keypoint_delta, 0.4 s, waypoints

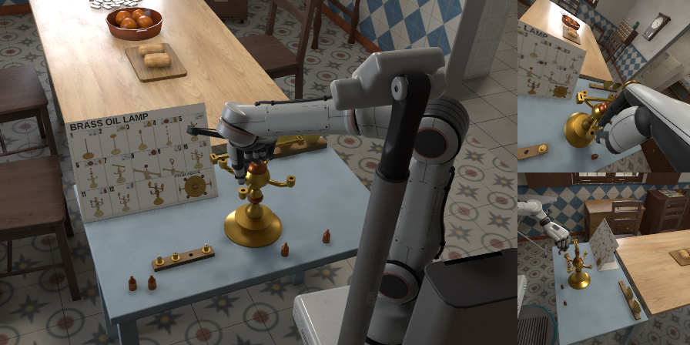R 8 942 1199, 1 100 4, 23 -4 97, 0, tips 21 50 176, 23 78 178, 9 63 90, -15 60 80, -31 59 72. Camera 1975, 3 62 79, 100 -5 0

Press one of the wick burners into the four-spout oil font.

R500507501501501503502500502t502517494i503483493m500499500r500500500l501500500
